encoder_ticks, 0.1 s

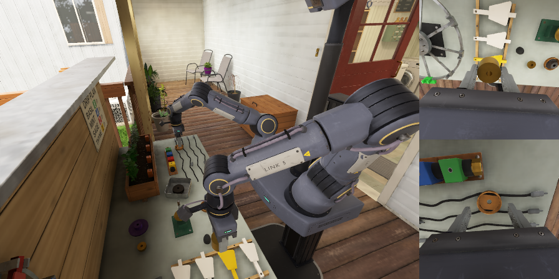R joints 9 57 -66 73 44 61 -69, 439 -561 51, -1 0 -100, -1 -100 0, 74. L joints 10 23 17 100 -30 63 20, 455 234 192, 0 0 -100, -1 -100 0, 45. Torso joints 569. Base. Camera 568 536 690, -26 -83 -50, -95 31 -3
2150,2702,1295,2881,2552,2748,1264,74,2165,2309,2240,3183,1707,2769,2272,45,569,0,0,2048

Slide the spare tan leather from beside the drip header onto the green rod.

2154,2706,1303,2887,2558,2733,1259,68,2165,2308,2240,3182,1708,2771,2272,35,569,0,0,2048
